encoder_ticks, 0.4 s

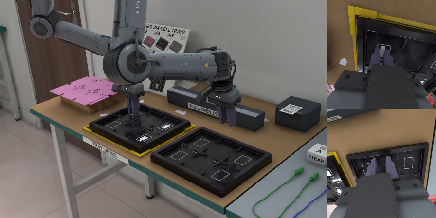R joints -32 11 16 110 -42 -62 35, 266 -340 99, 21 0 -98, 0 -100 0, 24. L joints 2 24 -55 91 -40 -67 95, 226 87 23, 0 0 -100, 0 -100 0, 13. Torso joints 653. Base. Camera -727 -1087 732, 62 66 -42, 70 -71 -7
1683,2175,2225,3304,1565,1342,2449,24,2066,2321,1417,3085,1597,1285,3129,13,653,0,0,2048

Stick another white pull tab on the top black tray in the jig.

1683,2174,2227,3306,1562,1342,2450,24,2057,2299,1399,3102,1610,1249,3137,17,653,0,0,2048
